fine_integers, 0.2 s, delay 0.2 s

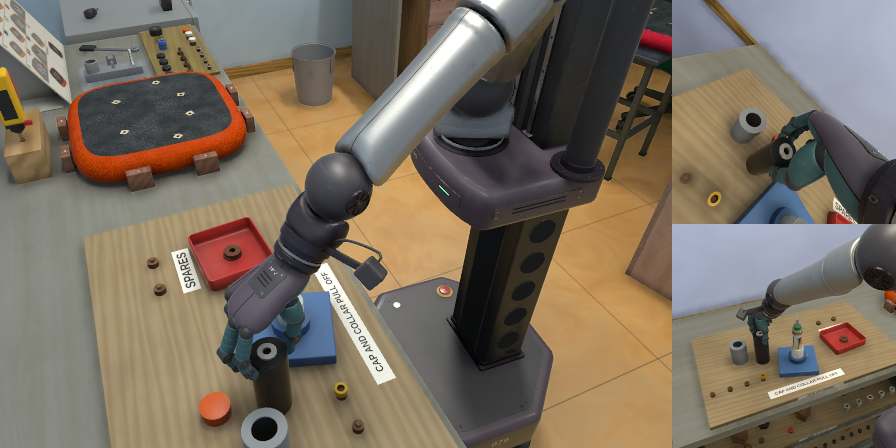R 538 335 901, 2 1 -100, 97 26 2, 40, tips 15 19 124, 24 73 125, 6 74 125, -10 40 61, -21 40 55. Camera 596 759 1478, -25 -72 -65, -94 34 0
53752,33486,90111,19061,24815,338,3993,1523,1860,12427,2358,7318,12505,585,7389,12505,-983,4009,6134,-2075,4017,5512

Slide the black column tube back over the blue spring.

53731,33386,93305,19061,24807,341,2551,1906,5859,11011,2136,5213,11912,538,5327,11717,-980,4051,5789,-2108,4094,5213
